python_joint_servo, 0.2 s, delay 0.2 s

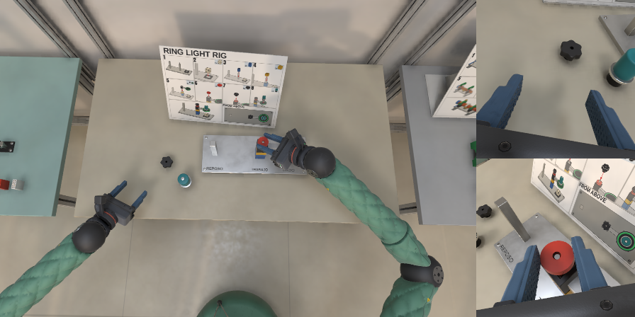R joints 72 40 -58 101 -98 54 -4, 890 -51 176, 44 72 -53, 85 -52 0, 35. L joints 80 83 -81 127 60 -38 -145, 725 384 97, 76 -34 -55, -40 -92 1, 70. Torso joints 533. Base. Camera 587 29 1106, 25 0 -97, 4 -100 1
right.servo_j([1.250, 0.692, -1.011, 1.757, -1.704, 0.942, -0.072])
right.gripper.move(0.035)
left.servo_j([1.390, 1.444, -1.410, 2.218, 1.049, -0.669, -2.538])
left.gripper.move(0.070)
torso.move(0.533)
base.move(0.000, 0.000, 0.000)

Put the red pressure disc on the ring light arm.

right.servo_j([1.242, 0.693, -1.013, 1.758, -1.709, 0.935, -0.076])
right.gripper.move(0.000)
